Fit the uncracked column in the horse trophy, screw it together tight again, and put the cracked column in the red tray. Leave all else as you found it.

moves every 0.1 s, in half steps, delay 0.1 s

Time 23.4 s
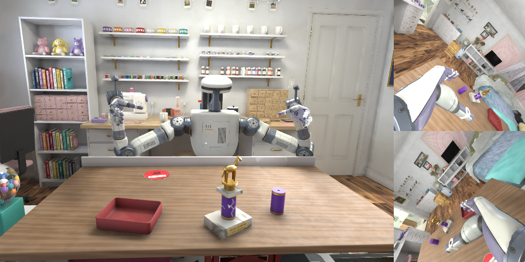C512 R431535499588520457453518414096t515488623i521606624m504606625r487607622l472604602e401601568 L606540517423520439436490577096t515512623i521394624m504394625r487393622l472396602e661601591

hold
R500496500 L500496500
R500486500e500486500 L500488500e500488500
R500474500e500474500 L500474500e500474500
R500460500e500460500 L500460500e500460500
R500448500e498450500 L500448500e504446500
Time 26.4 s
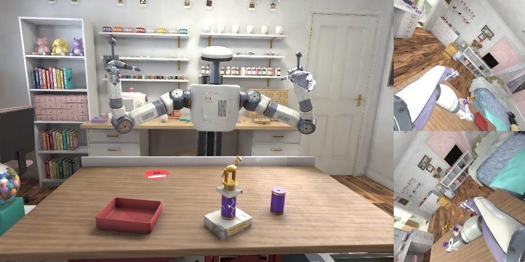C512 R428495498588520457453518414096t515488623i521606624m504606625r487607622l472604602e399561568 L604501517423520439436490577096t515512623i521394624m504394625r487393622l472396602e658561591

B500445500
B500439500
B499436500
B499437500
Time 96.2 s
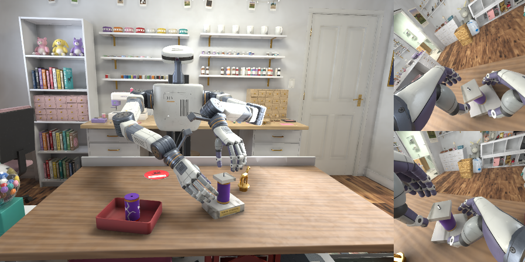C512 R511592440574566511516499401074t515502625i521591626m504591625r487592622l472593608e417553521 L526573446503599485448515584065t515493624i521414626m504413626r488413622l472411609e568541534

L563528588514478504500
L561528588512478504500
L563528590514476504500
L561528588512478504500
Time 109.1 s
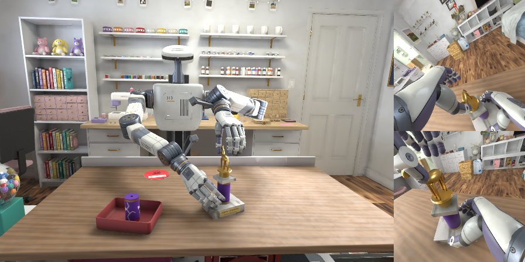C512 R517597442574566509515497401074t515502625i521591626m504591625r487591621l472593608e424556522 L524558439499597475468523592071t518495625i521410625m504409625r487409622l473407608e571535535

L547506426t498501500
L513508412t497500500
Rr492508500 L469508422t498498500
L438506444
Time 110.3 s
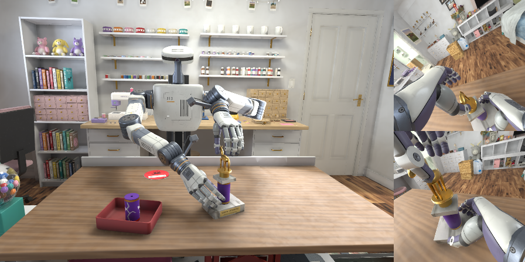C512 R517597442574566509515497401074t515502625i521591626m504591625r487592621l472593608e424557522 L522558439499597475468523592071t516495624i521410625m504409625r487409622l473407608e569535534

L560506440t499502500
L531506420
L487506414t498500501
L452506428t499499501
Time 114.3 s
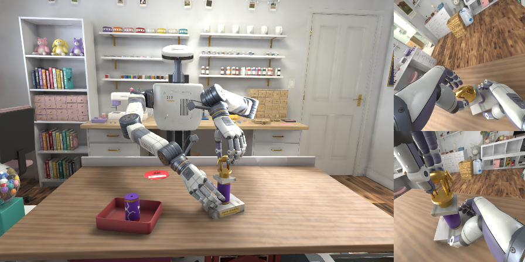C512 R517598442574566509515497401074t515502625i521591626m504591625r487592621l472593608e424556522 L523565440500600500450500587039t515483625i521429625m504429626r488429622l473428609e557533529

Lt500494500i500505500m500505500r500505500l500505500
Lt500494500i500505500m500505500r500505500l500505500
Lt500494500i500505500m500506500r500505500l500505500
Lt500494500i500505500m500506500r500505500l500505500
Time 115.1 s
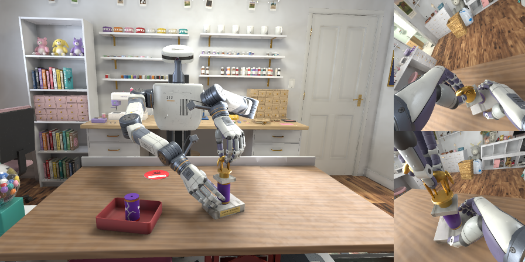C512 R517597442574566509515497401074t515502625i521591626m504591625r487592621l472593608e424556522 L523565440500600500450500587015t515470625i521441626m504440626r488441622l472440609e557533529

Lt501482494i500509496m500508497
Lt503472488i499515493m500511496
Lt504469487i499517493m500511496
Li499517493r500501500l500501500
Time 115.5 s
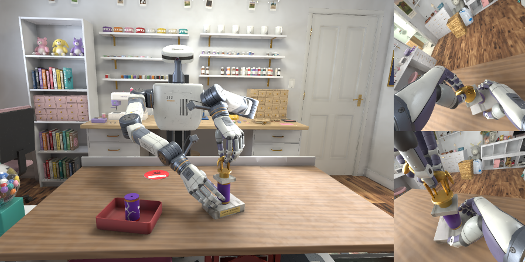C512 R517597442574566509515497401074t515502625i521591626m504591625r487592621l472593608e424556522 L523565440500600500450500587012t515468624i521442625m504440626r488447622l472445609e557533529

hold
Lm501511495
Li499518493
hold
L502506492
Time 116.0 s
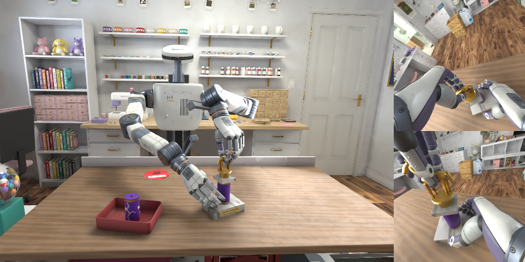C512 R517597442574566509515497401074t515502625i521591626m504591625r487592621l473593608e424556522 L523565440500600500450500587011t515467624i521442625m504441626r488448622l472446609e557533529

L502510490
L502512488
L504512488
Rr492508500 L504512488
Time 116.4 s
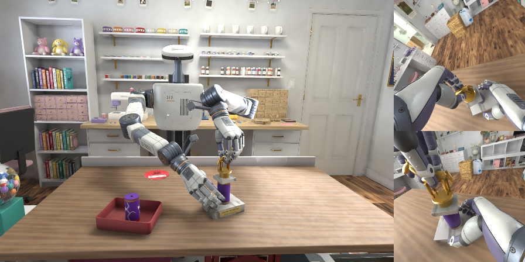C512 R517597442574566509515497401074t515502625i521591626m504591625r487593622l472593608e424556522 L523565440500600500450500587011t515468624i520443626m504441625r488448622l472446609e557533529

hold
hold
L502512490502510500500
Rr492507500 L502512490502522500500
L502512490502538502500
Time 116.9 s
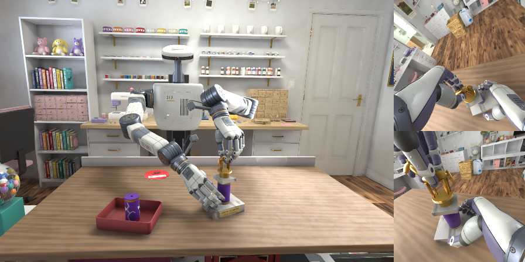C512 R517597442574566509515497401074t515502625i521591626m504591625r487593622l472593608e424556522 L523565440500600500451500587011t515468624i520443626m504442625r488448622l472446609e557533529

L502512490502548502500t503470487m501508497
L502512490500556502500e536504512
Rr493506500 L500512490500558500500
L502512490500558500500
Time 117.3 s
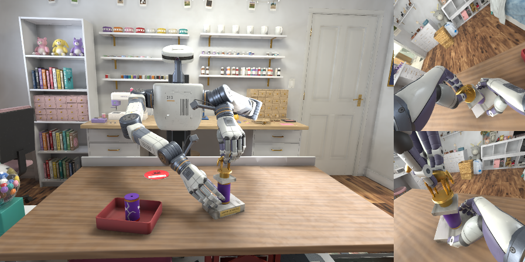C512 R517597442574566509515497401074t515502625i521591626m504591625r487593622l472593608e424556522 L523565440500600501478499597010t517468624i520443626m505443625r488448622l472446609e562534531

L502512488502558500500
L502512490502560502500
L500512490500560502500t500470487i500518492m500506498
L500512490500558502500
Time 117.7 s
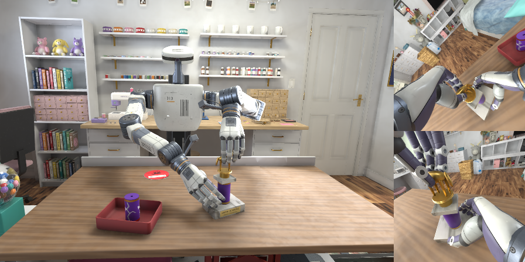C512 R517597442574566509515497401074t515502625i521591626m504591625r487593622l472593608e424556522 L523565440500600501515499599010t518468624i520442626m505444625r488448622l472446609e566536533

Rr493505500 L500512490500558500500
L500512490502558500500
L500512490502558502500
L500512492502558502500t497470487m500504498
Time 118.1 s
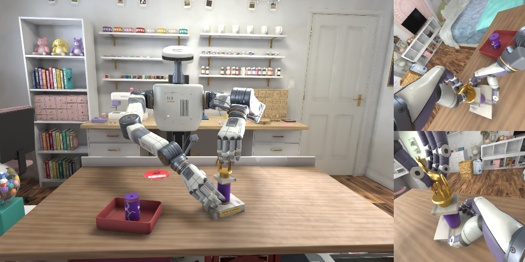C512 R517597442574566509515497401074t515502625i521591626m504591625r487593621l472593608e424556522 L523565440500600500550500586009t519468624i521442626m505445625r488448622l472446609e565537532

Rr493505501 L500512492500558502500
L500512492500550500500
L500512492500538500500
L500512492502522500500t494471487i499520491
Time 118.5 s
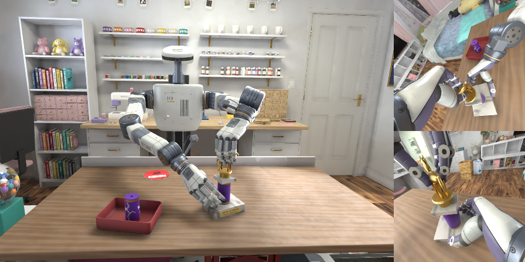C512 R517597442574566509515497401074t515502625i521591626m504591625r487592622l472593608e424556522 L523566440500600500577500564009t520467624i521441626m505445625r488448622l472446609e558535529

Rr493505500
hold
L500512492500502500500
Rr494504500 Lt493471487i502521491m500502499
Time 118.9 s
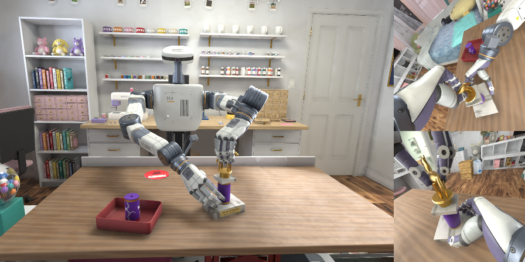C512 R517597442574566509515497401074t515502625i521591626m504591625r487593622l472593608e424557522 L523566440500600501583500557009t520467624i518441626m505446625r488448622l472446609e555534528

hold
hold
L500506496502500500500t493471487i492515494m500507497
hold
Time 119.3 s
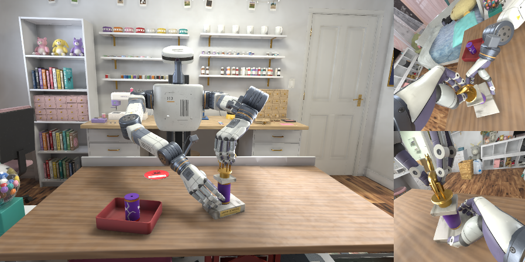C512 R517598441574566509515497401074t515502625i521591626m504591625r488591621l472593608e424556522 L523566439500600500582500557010t519468624i529444625m505443626r488448622l472446609e555534528

Rr493505501 Lt494470487i493515493
Lt497472488i498518492m500509496
hold
Lt498480493i498513495m500506498
Rr492504500 L502508492500496500500t499494498i499504499m501502499
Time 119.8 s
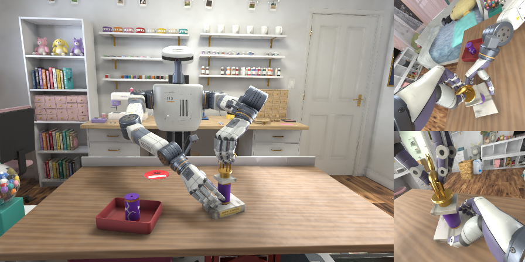C512 R517598442574566509515497401074t515502625i521591626m504591625r488592622l472593608e424557522 L523566440500600500582500557010t514467624i522442625m504442626r488448622l472446609e555534528

L502508490500490500500t500501500i500498500m501499500r500499500l500499500
L502508490502484500500t500503500i500496500m500496500r500496500l500496500
L502506492502484500500t499504500i500494500m500493500r500493500l500494500
L502504494502484500500t499516500i500482500m500482499r500478500l500482500
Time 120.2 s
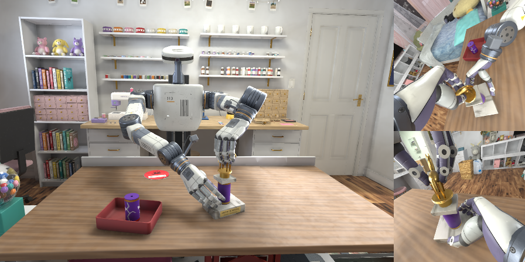C512 R517598442574566509515497401074t515502625i521591626m504591625r488592621l473593608e424557522 L523566439500600500579500561015t515470624i522441625m504440626r488447622l472445609e557535529

R498524500r492504501 L502498494500484500500t500529499i500474500m500478499r500467500l500474501
R498510500 L502478494t500523500i499476500m500482500r500471500l500474500
R494494500 L504454494500494500500t501513500m500486500l500481499
R474474496 L506432500t500502500l501490498
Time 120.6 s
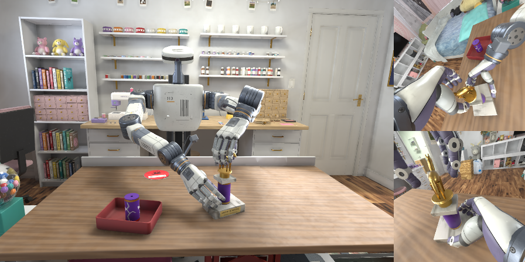C512 R517597442574566510516497401074t515502625i521591626m504591625r487592622l472593608e424556522 L523564439500600500572500569062t515494624i522416626m504418626r487416622l472419610e559535530

R448454498r495503500 L516428514
R428436515r498500500 L536442542
R422434543r503497500 L558460568l500498499
R422436561r504497500 L573476583e606514557
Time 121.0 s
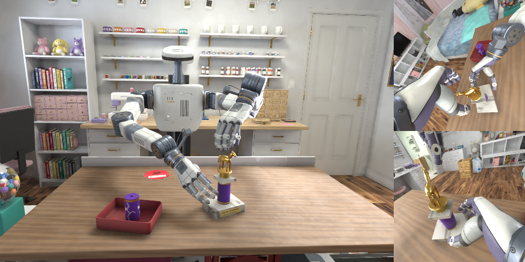C512 R510590442574566511515500401074t515502625i521591626m504591625r481596622l471593608e413551520 L525552441500600500572500570070t515496624i521411626m504411626r487411622l473411609e562530531

R428442568r504497500 L573482582
R434450564r502498500 L566486572
R446460552r503498499 L550488558
R468478532 L528494534
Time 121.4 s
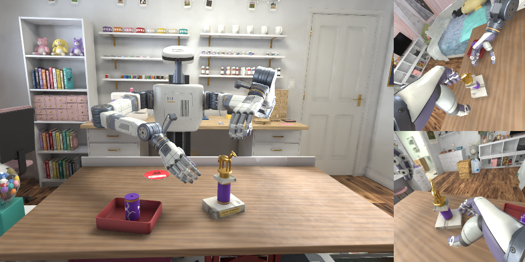C512 R496579453574566511515500401074t515502625i521591626m504591625r485593622l472593608e390543523 L539547457500600500572500570070t515496624i521411626m504411626r487411622l473412609e581533542

hold
R500500502
hold
L500502500
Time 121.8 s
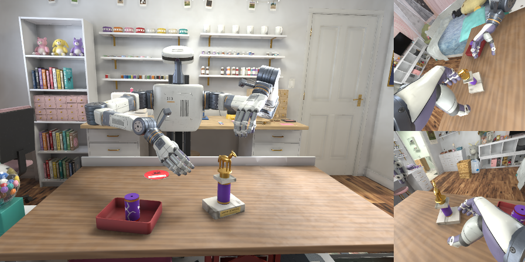C512 R491576457574566512515500401074t515502625i521591626m504591625r488591621l472593608e385542525 L543547461500600500572500570070t515496624i521411626m504411626r487411622l473412609e585533545

hold
hold
L500498502
L498496506
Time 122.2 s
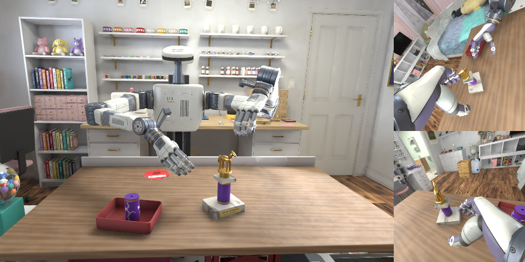C512 R491576457574566512516500401074t515502625i521591626m504591625r488591621l472593608e385542525 L543547461500600501572500570070t515496624i521411626m504411626r487411622l473412609e585534545

hold
hold
hold
L500502500
hold
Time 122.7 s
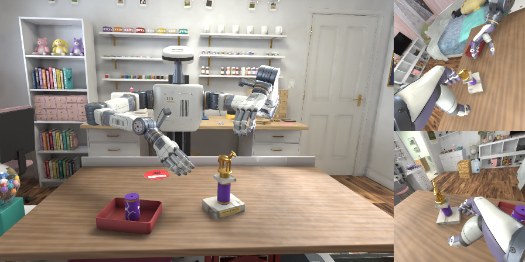C512 R491576457574566512516500401074t515502625i521591626m504591625r488591621l472593608e385542525 L542546462500600501572500570070t515496624i521411626m504411626r487411622l473412609e585533545

hold
hold
hold
hold
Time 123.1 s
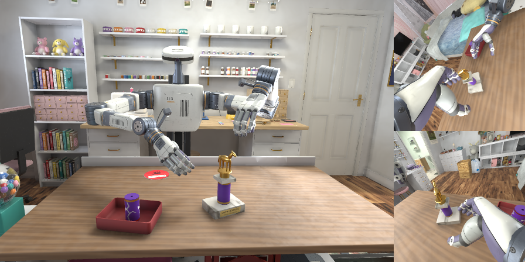C512 R492576457574566512516500401074t515502625i521591626m504591625r488591621l472593608e385542525 L542546462500600501572500570070t515496624i521411626m504411626r487411622l473412609e585534546

hold
hold
hold
hold
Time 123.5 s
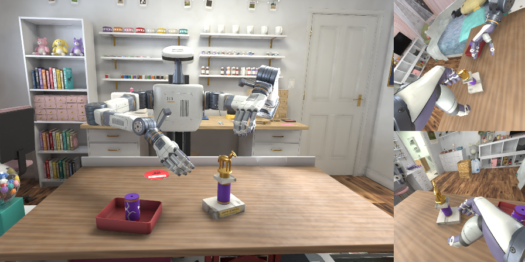C512 R492576457574566512516500401074t515502625i521591626m504591625r488591621l472593608e385542525 L542546462500600501572500570070t515496624i521411626m504411626r487411622l473412609e585534546

done
